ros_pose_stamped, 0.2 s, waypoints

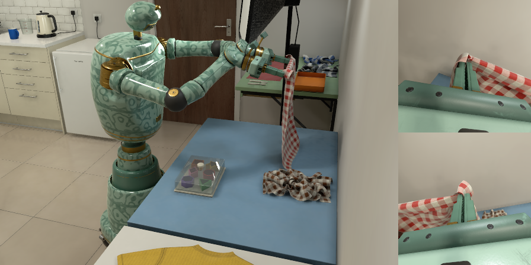R 740 -107 1196, 97 0 -26, 0 -100 0, 2. L 743 119 1187, 94 22 -25, 23 -97 0, 3. Base. Camera 888 -1595 1638, -28 86 -43, 95 30 -2
right_pose: {position: {x: 0.7401, y: -0.1072, z: 1.1956}, orientation: {x: -0.793, y: 0.001, z: -0.609, w: 0.002}}
right_gripper: {position: 0.0023}
left_pose: {position: {x: 0.7431, y: 0.1190, z: 1.1875}, orientation: {x: -0.784, y: -0.092, z: -0.610, w: 0.069}}
left_gripper: {position: 0.0026}
base: {forward: 0.0000, left: 0.0000, turn_left: 0.000}

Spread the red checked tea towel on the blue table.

right_pose: {position: {x: 0.7395, y: -0.1071, z: 1.1958}, orientation: {x: -0.795, y: 0.001, z: -0.607, w: 0.002}}
right_gripper: {position: 0.0027}
left_pose: {position: {x: 0.7425, y: 0.1192, z: 1.1877}, orientation: {x: -0.786, y: -0.092, z: -0.608, w: 0.067}}
left_gripper: {position: 0.0031}
